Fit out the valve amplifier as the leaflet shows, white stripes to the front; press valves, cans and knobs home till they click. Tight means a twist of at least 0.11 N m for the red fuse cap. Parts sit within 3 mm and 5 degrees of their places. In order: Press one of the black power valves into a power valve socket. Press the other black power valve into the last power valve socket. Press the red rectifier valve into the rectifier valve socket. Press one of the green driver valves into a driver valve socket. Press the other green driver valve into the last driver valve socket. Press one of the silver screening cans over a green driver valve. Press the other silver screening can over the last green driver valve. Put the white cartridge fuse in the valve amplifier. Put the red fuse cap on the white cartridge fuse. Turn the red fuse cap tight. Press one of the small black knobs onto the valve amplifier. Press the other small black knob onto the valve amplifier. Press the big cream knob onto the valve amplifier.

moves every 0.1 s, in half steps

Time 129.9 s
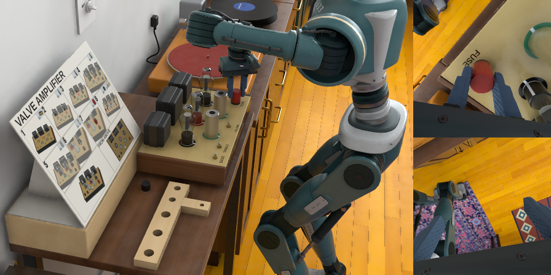C534 R600701774499600500541500591110e675655768 L531754682500600500403500475029e503670618

hold
hold
L500500500500502500504
L500500500500502500517
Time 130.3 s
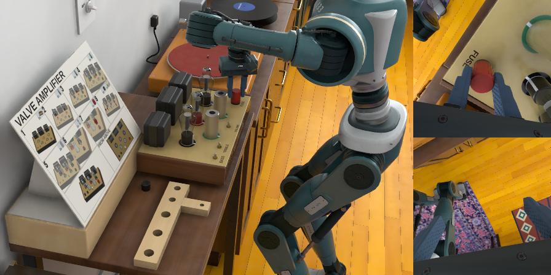C534 R600701774499600500541500591110e675655768 L531754682500600500402500481029e503670618

hold
hold
hold
hold
hold
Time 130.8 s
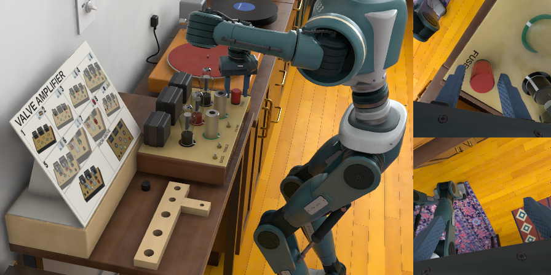C534 R600701774499600500541500591110e675655768 L531754682500600500402500482046e503670618

L500480500
L500458500500498500493
L497434501500488500500
L493418503498474499500e508450488
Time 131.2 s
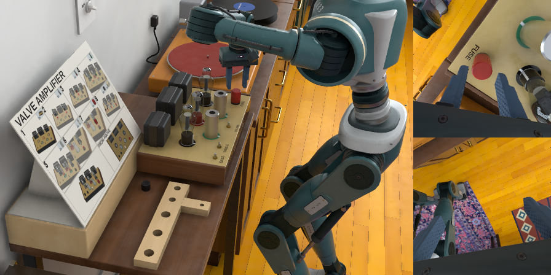C534 R600701774499600500541500591110e675655768 L531744682500600500403500476039e504666616

L484406506496462499500e509446489
L472402510494454498500e511450490
L454414515493442496500e512456496
L441432521493434496500
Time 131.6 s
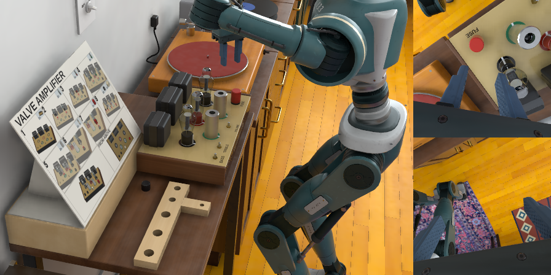C534 R601701774499600500541500591110e675655768 L525726684502600497415501447039e506656614

L434458524493430496500
L431480524494428494500
L429496520494426494500e500504514
L427502517497426493500e500504514
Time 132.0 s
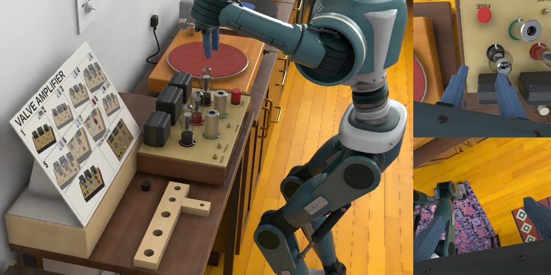C534 R600701774499600500541500591110e675655768 L509720690509599496459500409039e506655617

L426508514497428493500
L425514508497428493500
L426522504500426493500
L426526499502426494500e494520498
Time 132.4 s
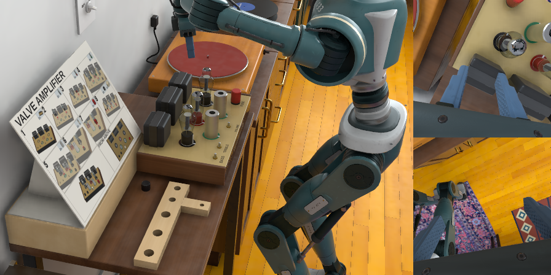C534 R600701774499600500541500591110e675655768 L495723691515599501505500400039e506659619

L426530497502428494500e495520497
L425532494502428494500e495522497
L426538489504428493500e492528495
L425542487504426493500
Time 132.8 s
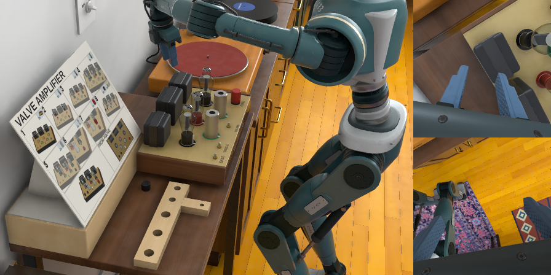C534 R600701774499600500541500591110e675655768 L478731690517598513561500421039e504664618

L427544483506426494500
L428548479507428497500
L428554474507428497500e495528482
L430558471507428497500
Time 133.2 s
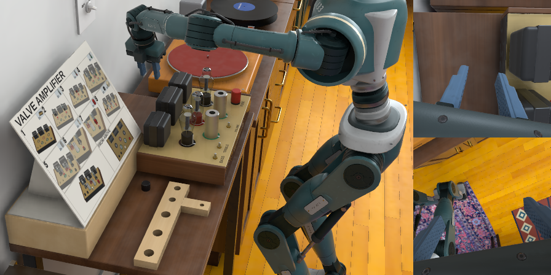C534 R600701774499600500541500591110e675655768 L464740686512596524590500457039e503671615

L433560468507426500500
L434562462507426500500
L436566458509426501500e497530479
L436568456508428503500e500524486
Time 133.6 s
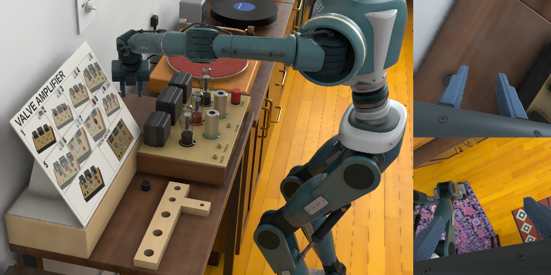C534 R600701774499600500541500591110e675655768 L449755677495595532599500516039e502677610

L440566456508430503500
L443562455508432503500
L455550463505446503500
L469534475503464502500
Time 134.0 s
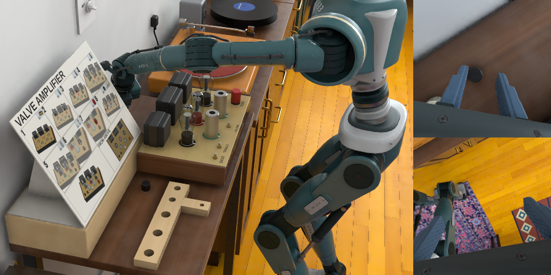C534 R600701774499600500541500591110e675654768 L438767669480593531583500556039e502683609

L485516490502482501500
L495506497
hold
hold
L502514501
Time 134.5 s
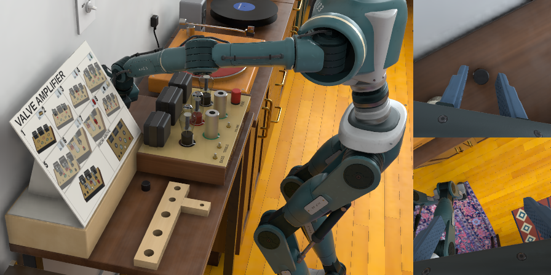C534 R600701774499600500541500591110e675654768 L437768668478593530580499560039e502685610

L502528501499500502500
L503534499
L500526500
L500516500
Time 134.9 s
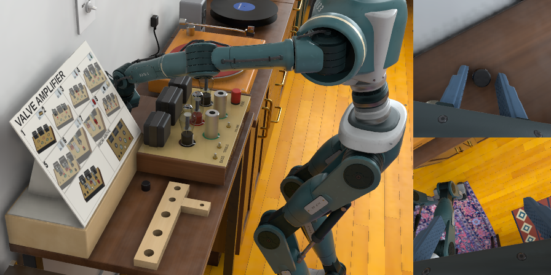C534 R600701774499600500541500591110e675654768 L437774668477593530580500560039e503689611

hold
hold
L500500500500500500461
hold
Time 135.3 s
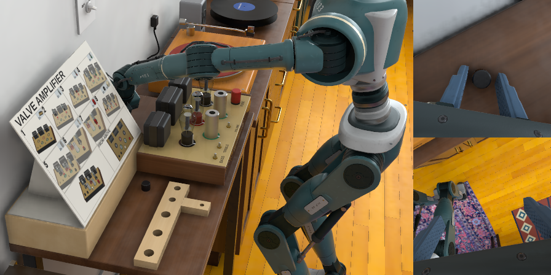C534 R600701774499600500541500591110e675654768 L437775668477593530580500560036e503690612

hold
hold
hold
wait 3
L500494500
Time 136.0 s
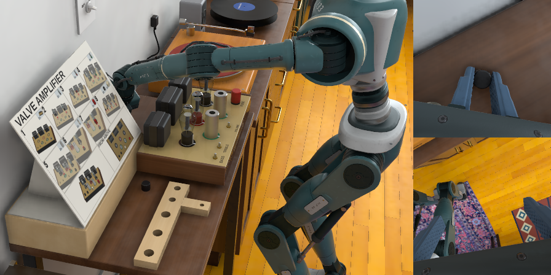C534 R600701774499600500541500591110e675654768 L437775668477593530580500560023e503690612

L500484500
L502460497
L508436496500502500500
L520412492500504500500
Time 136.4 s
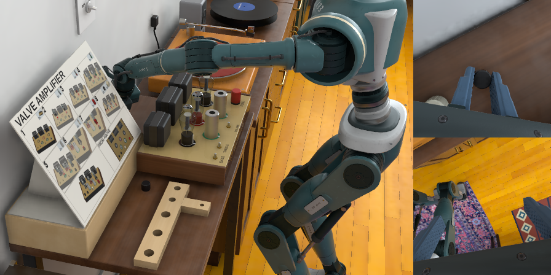C534 R600701774499600500541500591110e675654768 L437767668477593530580501560023e502684608

L533402486500506500500
L548402479501506498500
L560408475501506498500e517444420
L569416468499508497500e525454414
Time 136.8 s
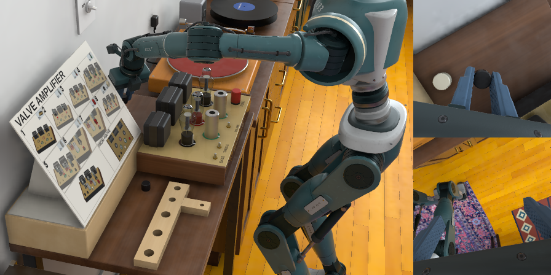C534 R600701774499600500541500591110e675655768 L447747664478592531582501557023e504669593

L576420464498508499500e530460414
L580428459498508499500e536462416
L582436456501510498500e542468418
L583442449501510498500e547480418
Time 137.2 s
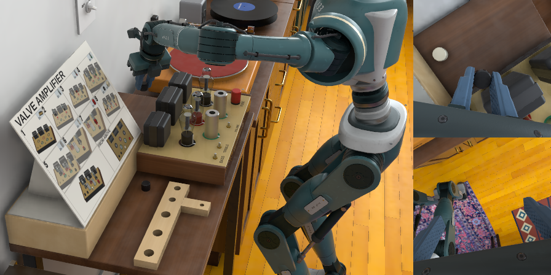C534 R600701774499600500541500591110e675655768 L463732655480592532586501551023e512661575

L587448444499510497500e551506411
L586454439499510497500e555520412
L584462433498510499500
L585468429498510499500
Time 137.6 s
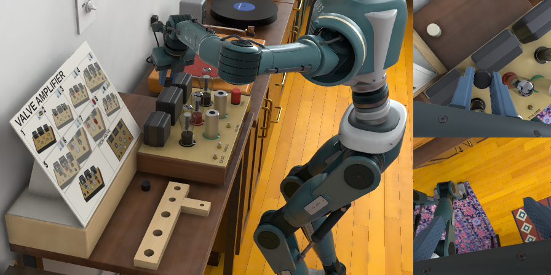C534 R600701774499600500541500591110e675655768 L481722642482592534589501545023e524663557

L585476424499512497500
L582486422499512497500
L580496418498510499500
L575512415498510499500
